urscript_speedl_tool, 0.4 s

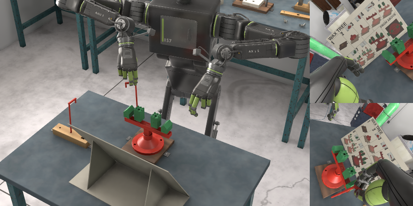R -96 1065 1519, 1 100 -1, 10 -1 -99, 2, tips 15 37 125, 24 54 126, 7 54 126, -10 42 58, -22 41 52. L 162 1087 1378, 1 100 0, 64 0 77, 63, tips 15 -8 125, 24 -86 125, 6 -85 126, -10 -40 66, -21 -39 60. Base. Camera 1327, 0 61 79, 100 1 0

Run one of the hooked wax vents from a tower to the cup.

speedl(in_tool([0.141, 0.088, 0.029, 0.01, 0.00, -1.05]), a=5) # right
rq_move(255) # right
set_thumb([0.000, 0.000, 0.000]) # right
set_index([0.000, 0.000, 0.000]) # right
set_middle([0.000, 0.000, 0.000]) # right
set_ring([0.000, 0.000, 0.000]) # right
set_little([0.000, 0.000, 0.000]) # right
speedl(in_tool([-0.001, 0.000, 0.000, 0.00, 0.00, 0.00]), a=5) # left
rq_move(88) # left
set_thumb([0.000, 0.000, 0.000]) # left
set_index([0.000, 0.000, 0.000]) # left
set_middle([0.000, 0.000, 0.000]) # left
set_ring([0.000, 0.000, 0.000]) # left
set_little([0.000, 0.000, 0.000]) # left
set_base([0.000, 0.000, 0.000])
